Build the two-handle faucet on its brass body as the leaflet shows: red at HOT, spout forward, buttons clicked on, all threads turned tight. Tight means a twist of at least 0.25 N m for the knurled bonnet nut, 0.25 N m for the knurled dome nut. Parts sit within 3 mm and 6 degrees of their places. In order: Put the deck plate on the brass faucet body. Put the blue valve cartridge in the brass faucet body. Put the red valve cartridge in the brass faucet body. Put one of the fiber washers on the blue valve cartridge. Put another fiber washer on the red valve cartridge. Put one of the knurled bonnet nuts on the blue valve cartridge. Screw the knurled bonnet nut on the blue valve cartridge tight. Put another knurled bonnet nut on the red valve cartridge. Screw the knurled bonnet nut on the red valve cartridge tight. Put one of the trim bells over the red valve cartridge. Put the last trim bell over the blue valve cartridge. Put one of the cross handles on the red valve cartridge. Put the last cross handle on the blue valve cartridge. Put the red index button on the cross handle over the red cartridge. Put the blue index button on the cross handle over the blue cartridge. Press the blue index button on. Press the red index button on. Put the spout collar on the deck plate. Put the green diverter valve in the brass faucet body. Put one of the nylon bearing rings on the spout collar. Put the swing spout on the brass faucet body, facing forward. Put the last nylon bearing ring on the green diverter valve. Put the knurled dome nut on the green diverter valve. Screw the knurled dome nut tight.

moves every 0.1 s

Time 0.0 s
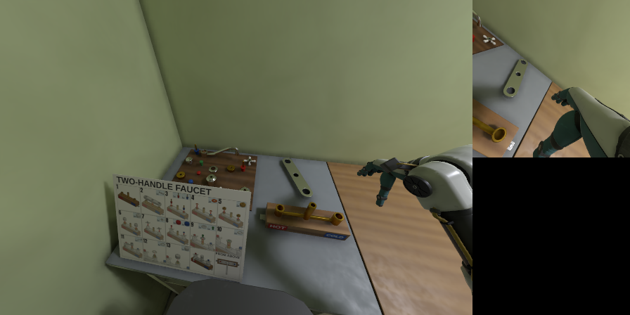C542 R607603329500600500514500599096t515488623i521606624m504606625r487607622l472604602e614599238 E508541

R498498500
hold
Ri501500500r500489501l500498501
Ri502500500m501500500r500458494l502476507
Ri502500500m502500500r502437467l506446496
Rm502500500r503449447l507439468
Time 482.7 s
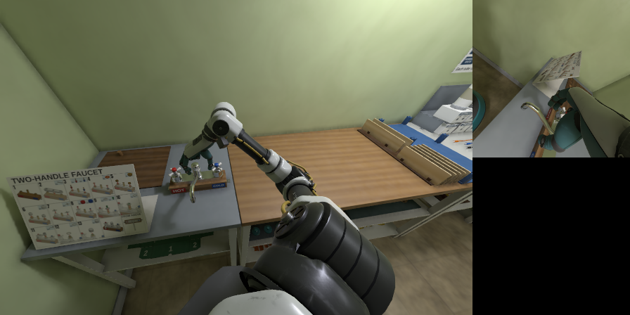C542 R466607352500600499402500480060t515509625i524584625m506584625r490540566l478539559e547603330 E452542

hold
hold
hold
hold
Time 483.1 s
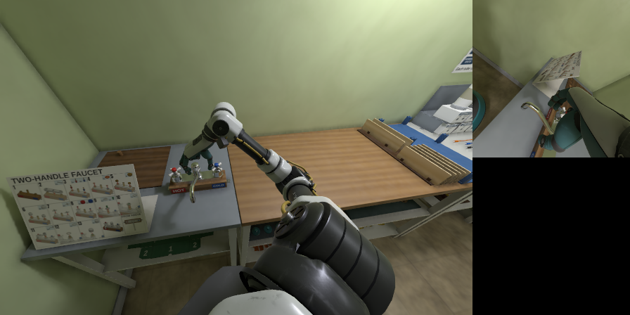C542 R465607352500600499402500480060t515509625i524584625m506584625r490540566l478539559e547603330 E452542

R499499499
done
